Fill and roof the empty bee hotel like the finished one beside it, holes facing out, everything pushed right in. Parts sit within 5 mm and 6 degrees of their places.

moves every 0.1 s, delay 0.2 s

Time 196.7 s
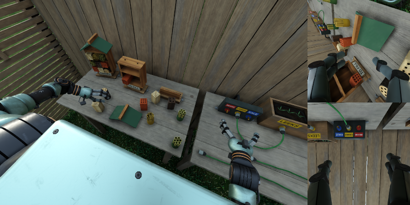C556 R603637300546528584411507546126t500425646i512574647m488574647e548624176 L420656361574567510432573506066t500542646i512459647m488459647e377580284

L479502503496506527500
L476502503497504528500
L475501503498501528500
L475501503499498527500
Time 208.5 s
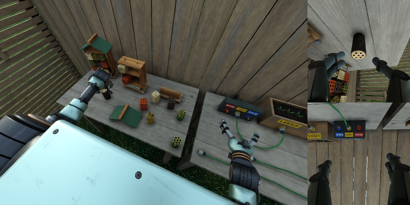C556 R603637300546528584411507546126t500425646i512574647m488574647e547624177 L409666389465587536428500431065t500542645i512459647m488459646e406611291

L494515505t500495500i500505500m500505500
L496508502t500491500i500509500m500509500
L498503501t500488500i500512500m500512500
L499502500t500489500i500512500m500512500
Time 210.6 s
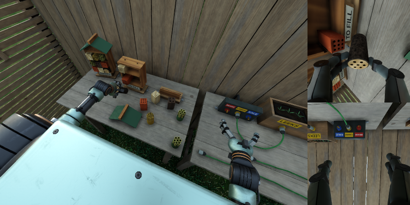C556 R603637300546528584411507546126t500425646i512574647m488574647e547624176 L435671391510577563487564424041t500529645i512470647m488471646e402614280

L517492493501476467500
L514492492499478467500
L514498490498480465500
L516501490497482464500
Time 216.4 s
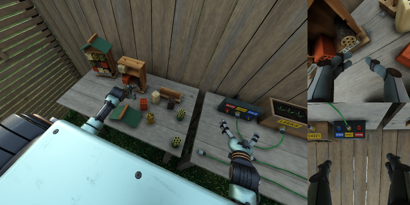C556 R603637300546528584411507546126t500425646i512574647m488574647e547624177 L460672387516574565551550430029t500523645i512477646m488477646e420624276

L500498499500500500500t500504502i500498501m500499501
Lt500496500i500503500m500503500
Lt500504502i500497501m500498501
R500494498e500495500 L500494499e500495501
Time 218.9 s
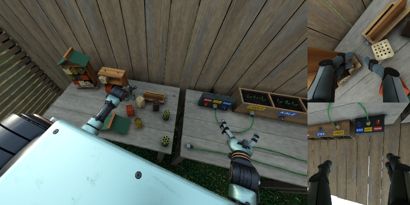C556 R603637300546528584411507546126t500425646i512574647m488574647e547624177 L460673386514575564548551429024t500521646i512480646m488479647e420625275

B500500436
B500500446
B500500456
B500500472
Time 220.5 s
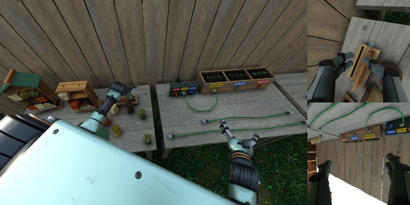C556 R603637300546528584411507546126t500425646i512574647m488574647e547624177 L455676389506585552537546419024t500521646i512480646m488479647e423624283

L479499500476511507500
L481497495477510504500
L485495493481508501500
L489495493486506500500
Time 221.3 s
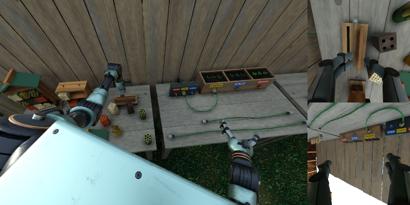C556 R603637300546528584411507546126t500425646i512574647m488574647e547624176 L442676388500600501510501401024t500521646i512480646m488479647e430611308

hold
hold
L503512497
L505524496501499500500
L503527497
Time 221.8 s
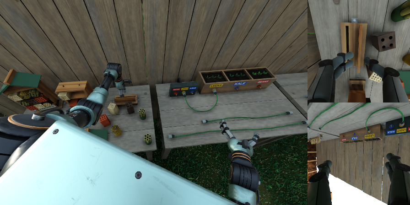C556 R603637300546528584411507546126t500425646i512574647m488574647e547624176 L441677388500600500510500400024t500521646i512480646m488479647e430610309

L501523499t500495500i500504500m500504500
L501517499m500505500
L500510499t500495500i500505500m500505500
L500505499t500495500i500505500m500505500
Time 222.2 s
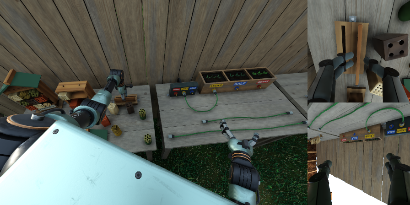C556 R603637300546528584411507546126t500425646i512574647m488574647e547624176 L443688387500600500510500401021t500519646i512481646m488481647e434611309

L500502499t500495500i500505500m500505500
Lt500495500i500505500m500505500
Lt500495500i500505500m500505500
Lt500495500i500505500m500505500
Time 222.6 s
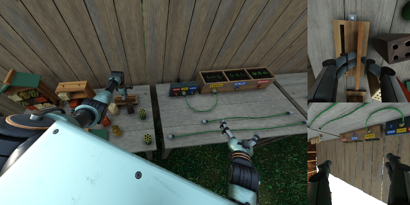C556 R603637300546528584411507546126t500425646i512574647m488574647e547624176 L443691387500600501510501401010t500513646i512486647m488487647e435610310

Lt500496498i500503499m500503499
Lt500487494i500509496m500509496
Lt500479488i500515492m500516492
Lt500477487i500517491m500518491
L500497499t500477487i500518492m500518491
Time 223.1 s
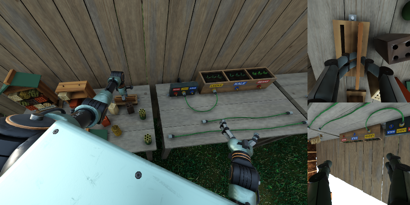C556 R603637300546528584411507546126t500425646i512574647m488574647e547624176 L443691387500600501510501401005t500511646i512489647m488489647e436610310

L500493499t500478488
L500487498i500517492
L500479498
L499472499501501501500
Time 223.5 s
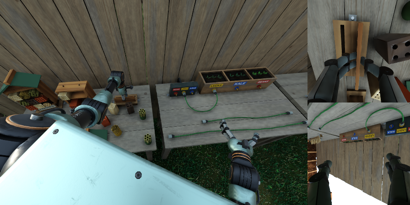C556 R603637300546528584411507546126t500425646i512574647m488574647e547624176 L443690387500600501510501401003t500510645i512490646m488490646e435610310

L492467502504505504500
L484465505507510508500
L475465508512513513500
L470464509516513518500
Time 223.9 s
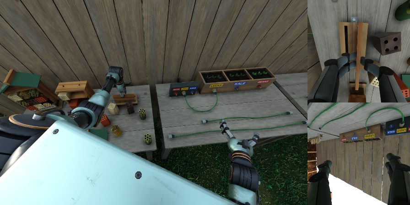C556 R603637300546528584411507546126t500425646i512574647m488574647e547624176 L441679388498600503507504400003t500510645i512490646m488490646e431612307

L466462507519509522500
L463458505522502524500
L460455502526494523500
L457451499531489523500
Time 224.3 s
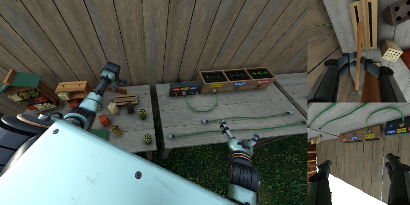C556 R603637300546528584411507546126t500425646i512574647m488574647e547624176 L428664392475593528486525404003t500510645i512490646m488490646e421614299

L458451493532490525500
L460452488529494528500
L463454481521500534500
L469459476509504540500
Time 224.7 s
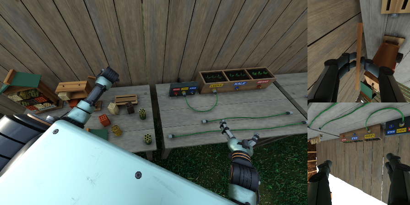C556 R603637300546528584411507546126t500425646i512574647m488574647e547624176 L409643393443560556482557420003t500510645i512490646m488490646e411616288

L474467474500505544500
L477475474494503546500
L480483475490501545500
L483489476488499544500
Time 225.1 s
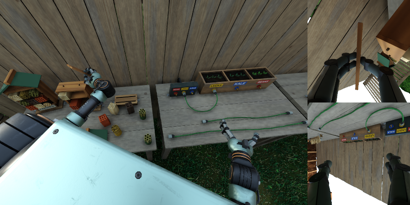C556 R603637300546528585411507546126t500425646i512574647m488574647e547624177 L395624385427510567446551433003t500510645i512490646m488490646e400614276

L484494475487497545500
L486498475487496544500
L487504473486494544500
L487509470486493541500
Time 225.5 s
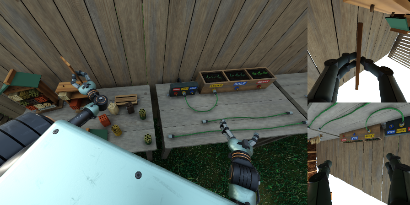C556 R603637300546528584411507546126t500425646i512574647m488574647e547624177 L387619375432474569430495429003t500510645i512490646m488490646e394610266

L484518463486491537500
L481527456486488532500
L478535453486486520500
L478540455485487511500
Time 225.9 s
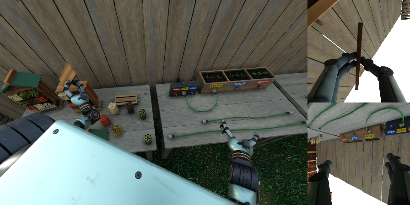C556 R603637300546528584411507546126t500425646i512574647m488574647e547624177 L381623362449451571457443430003t500510645i512490646m488490646e389607258

L483542467480495514500
L489545479473504522500
L492550490469512525500
L494552499470517522500
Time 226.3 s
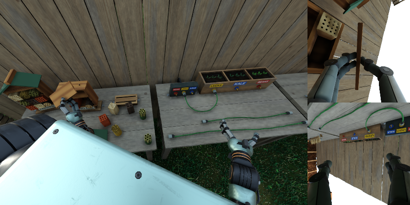C556 R603637300546528584411507546126t500425646i512574647m488574647e547624177 L372640345451456576485419443003t500510645i512490646m488490646e391607248

L494552505474517514500
L493549509479513506500
L495540512485508498500
L498528512491504493500
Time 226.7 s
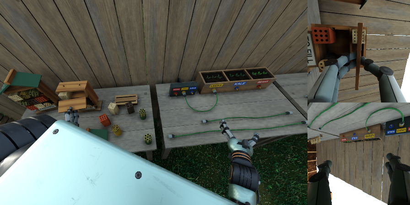C556 R603637300546527585411507546126t500425646i512574647m488574647e548624177 L370663343481482597507402483003t500510645i512490646m488490646e390606246

L500515508495502494500
L500507504
L500502501499500499500
hold
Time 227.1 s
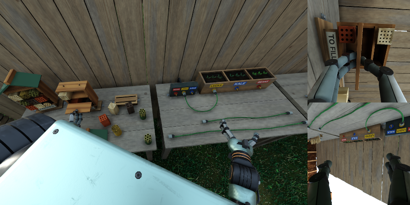C556 R603637300546528584411507546126t500425646i512574647m488574647e547624177 L368677348489499599501400499003t500510645i512490646m488490646e394611252

hold
hold
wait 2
L501498500
hold
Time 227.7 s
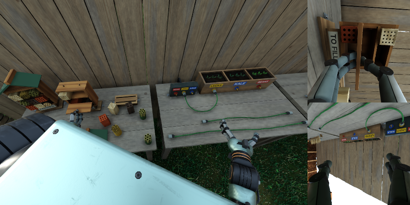C556 R603637300546528584411507546126t500425646i512574647m488574647e547624177 L368678349489500599500400500003t500510645i512490646m488490646e394611253

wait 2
L498498499498500500500
L495498499497500499500
L496499500
L499499503
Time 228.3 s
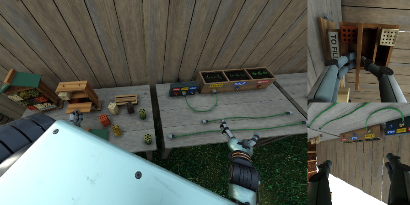C556 R603637300546528584411507546126t500425646i512574647m488574647e547624177 L367678348489502599500400502003t500510645i512490646m488490646e393610252

L500499506
L500498509
L500498510
L500499509
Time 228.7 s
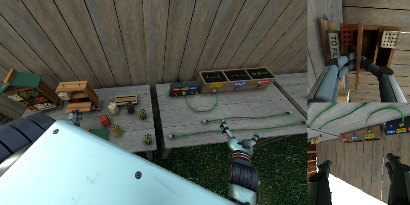C556 R603637300546527584411507546126t500425646i512574647m488574647e547624177 L367678350489502599499400502003t500510645i512490646m488490646e393610254

L500499506
hold
hold
hold
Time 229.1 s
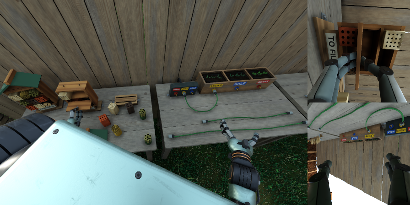C556 R603637300546528584411507546126t500425646i512574647m488574647e547624177 L366678354489502599499400502003t500510645i512490646m488490646e393611256

L500499506499500500500
L499499513
L499498515
L499499512500501500500t500484492i500514494m500514494
L500499507t500494497i500505498m500505498
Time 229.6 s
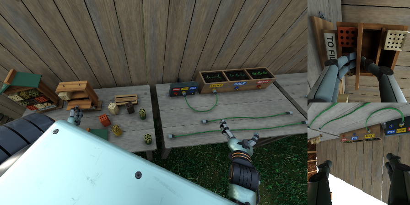C556 R603637300546527585411507546126t500425646i512574647m488574647e547624177 L366678357489503599499400503003t500510645i512490646m488490646e394611259

L501499502500501500500t500501500i500499500m500499500
Lt500502500i500498500m500498500
Lt500503500i500497500m500497500
L503499499i500497500m500497500
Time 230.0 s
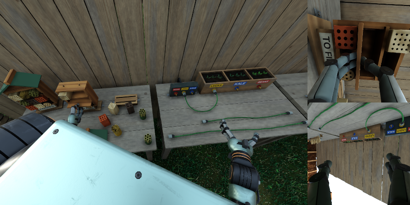C556 R603637300546528584411507546126t500425646i512574647m488574647e547624177 L366678360491503600499400503005t500511645i512489646m488489647e395612261

L506499499500499500500t500499500i500504500m500505500
L505499499t500500501m500505500
Lt500500501
Lt500501500i500502500m500500499
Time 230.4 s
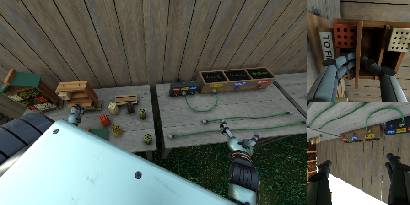C556 R603637300546528584411507546126t500425646i512574647m488574647e547624177 L367678360490503599499400503010t500513645i512486647m488486647e395612261

Lt500490495i500505497m500506497
Lt500481491i500511495m500513495
L501498501t500476487i500517492m500518492
L500498507
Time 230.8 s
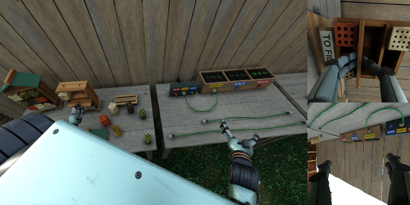C556 R603637300546528584411507546126t500425646i512574647m488574647e547624177 L367678360490504599499400503005t500512645i512490646m488490646e395612261

L499498513t500479489i500517492
L499499516
L499499516
L499499513
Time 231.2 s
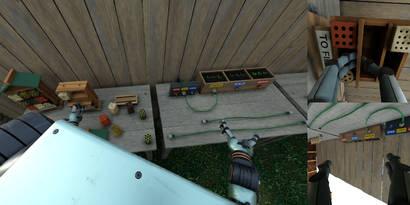C556 R603637300546528584411507546126t500425646i512574647m488574647e547624177 L366678364490503599499400503003t500510645i512490646m488490646e396613263

L500499509
L501499504
L501498502
hold
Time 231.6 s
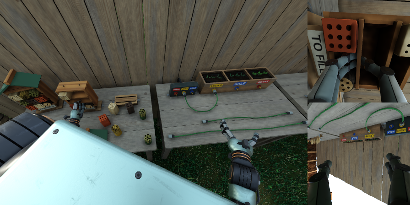C556 R603637300546528584411507546126t500425646i512574647m488574647e547624177 L366678369490504599499400503003t500511645i512490646m488490646e399614269

hold
L501499500
hold
hold
hold
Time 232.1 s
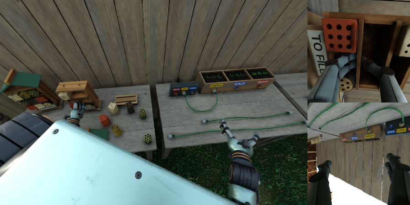C556 R603637300546527585411507546126t500425646i512574647m488574647e547624177 L366678369490504599499400503003t500511645i512490646m488490646e399614270

L501499499
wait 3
L501499500t500480490i500516493
L500498501t500490496i500508497m500508497
L500498502500501500500t500501500i500499500m500500501
Lt500502500i500498500m500498500
Lt500503500i500497500m500497500
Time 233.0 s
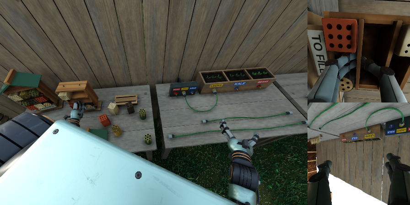C556 R603637300546527584411507546126t500425646i512574647m488574647e547624177 L366678369490504599499400503003t500511645i512490646m488490646e399614270

Lt500503500i500497500m500496499
L501499499t500503500i500496500
L502499492m500496500
L503499484t500504500i500496500m500496500
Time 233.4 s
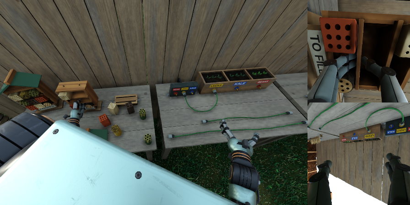C556 R603637300546528584411507546126t500425646i512574647m488574647e547624177 L366678370491504600499400503010t500514645i512487646m488487647e399614270

L503498477t500505500i500495500m500494500
L503497474500499500500t500505500
L506494474500499498500
L509490479502500496500t500504500i500495500m500496500
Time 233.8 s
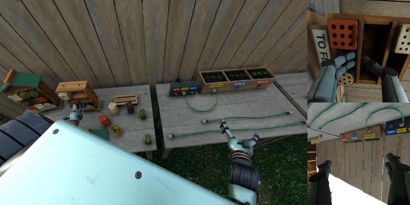C556 R603637300546528584411507546126t500425646i512574647m488574647e547624177 L367678364491504600499400504018t500518645i512483646m488483646e396613264

L514484487503499494500t500512500i500488500m500489500
L519480493504498491500t500520500i500480500m500481500
L525480495506495488500t500518500i500482500m500482500
L530480496507491485500
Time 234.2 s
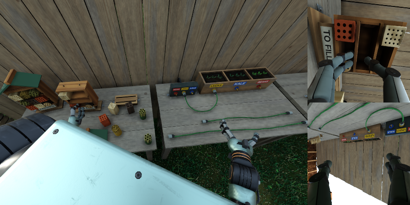C556 R603637300546527585411507546126t500425646i512574647m488574647e547624177 L370674356489503599493400502030t500524645i512477646m488477646e391608254

L534482499510484482500t500505500
L536485503512477480500
L538491505510471478500
L540497507506470475500
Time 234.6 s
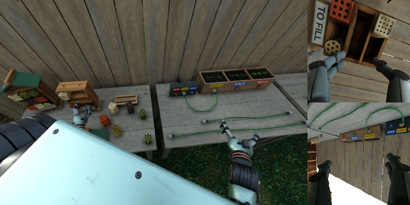C556 R603637300546527584411507546126t500425646i512574647m488574647e548624177 L382666354475496597472405489064t500541645i512460646m488460646e391608247

L544502508502473471500
L549505509499476467500
L554507509498480465500
L557507508497484465500
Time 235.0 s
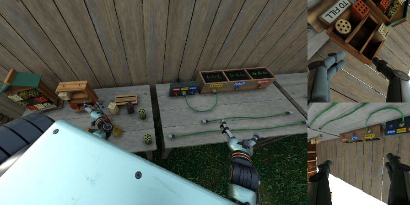C556 R603637300546528584411507546126t500425646i512574647m488574647e547624177 L398665357436505577449422463065t500542645i512460646m488459646e411622248

L560507506494487465500
L560506504492490467500
L561506501489494469500
L558506498486498473500
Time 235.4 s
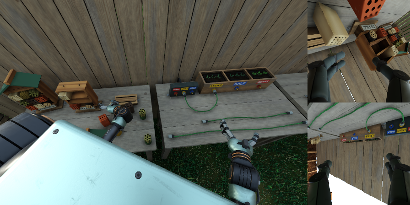C556 R603637300546528584411507546126t500425646i512574647m488574647e547624177 L422669359431545557428452450065t500542645i512460646m488459646e430630254

L558506495483502475500
L557505492482506476500
L557503489481510477500
L553501488482513480500
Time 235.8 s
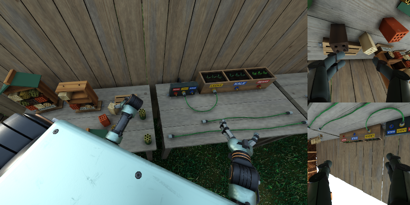C556 R603637300546528584411507546126t500425646i512574647m488574647e547624177 L449673359455579541415475454065t500542645i512459646m488459646e443631262

L545500489485512483500
L533499490489510487500
L520499493493506492500
L510499496497503495500
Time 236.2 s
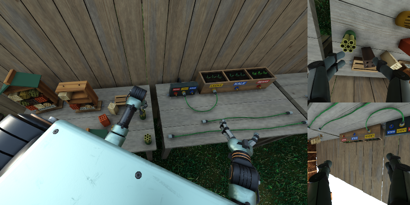C556 R603637300546528584411507546126t500425646i512574647m488574647e547624177 L473674354487597523404493473065t500542645i512459646m488459646e449631269

hold
hold
L499499499
hold
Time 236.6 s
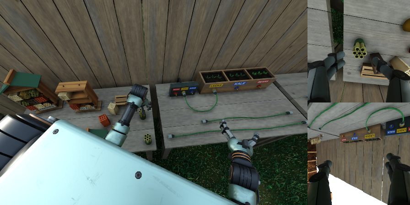C556 R603637300546528584411507546126t500425646i512574647m488574647e547624177 L480674352497599517402500480065t500542645i512459646m488459646e450630270

hold
hold
L499500498
L498500498
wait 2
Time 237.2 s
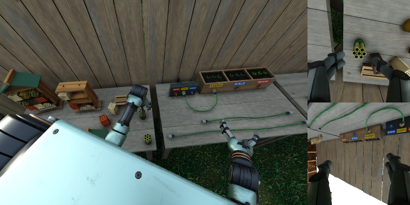C556 R603637300546528584411507546126t500425646i512574647m488574647e547624177 L480674351497599517402500480065t500542645i512459646m488459646e450630270

hold
L499513502500503500500
L498525505500505500500
L497528505
L498524504500501500500t500496500i500504500m500504500
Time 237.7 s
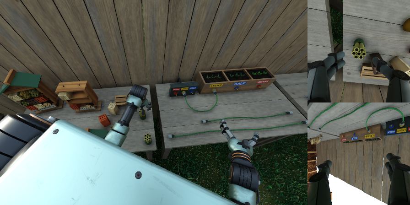C556 R603637300546528584411507546126t500425646i512574647m488574647e547624177 L479676352497598517402500481065t500542645i512459646m488459646e449630270

L499517502t500495500i500505500m500505500
L499510501t500491500i500509500m500509500
L499505500t500488500i500512500m500512500
L500502499t500488500i500512500m500512500
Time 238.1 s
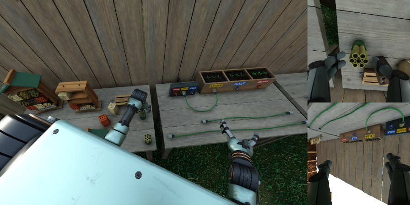C556 R603637300546528584411507546126t500425646i512574647m488574647e547624177 L479687354497599516401500484061t500539645i512462646m488462646e449630271

L500500499t500494499i500504499m500504499
Lt500487496i500509498m500509498
Lt500478493i500515496m500515496
Lt500477492i500517495m500518495
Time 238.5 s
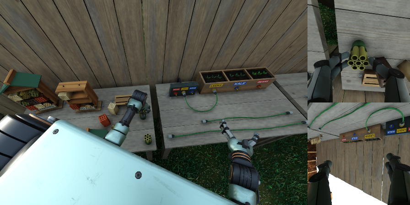C556 R603637300546528584411507546126t500425646i512574647m488574647e547624177 L479689354497599517401500484044t500531646i512471647m488470647e449630272

L499494499t500477492i500519495m500520495
L498487499t500477492i500520495
L493477498501500501500
L485467495501500502500i500519495
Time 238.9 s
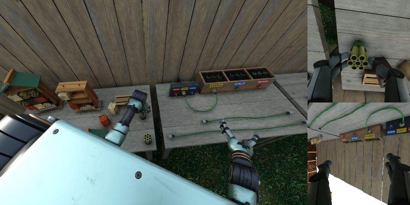C556 R603637300546528584411507546126t500425646i512574647m488574647e547624177 L479688354497599517401500484041t500529645i512471646m488470646e448630271

L471461490502500506500
L458460487503499509500
L450464488503496513500
L446468492502493518500
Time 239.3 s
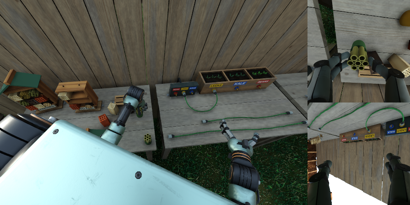C556 R603637300546528584411507546126t500425646i512574647m488574647e547624176 L471675352493598519401496484041t500529645i512471646m488471646e443630270

L444478501502486524500
L444488510501482528500
L448495515499483530500
L455498516497489530500
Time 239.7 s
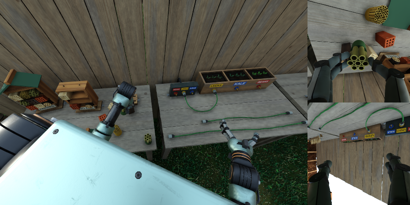C556 R603637300546527585411507546126t500425646i512574647m488574647e547624177 L449662350466592520408472473041t500529645i512471646m488471646e433629271

L460500512490501529500
L462502507482513528500
L466503501476522522500
L470505497472527516500
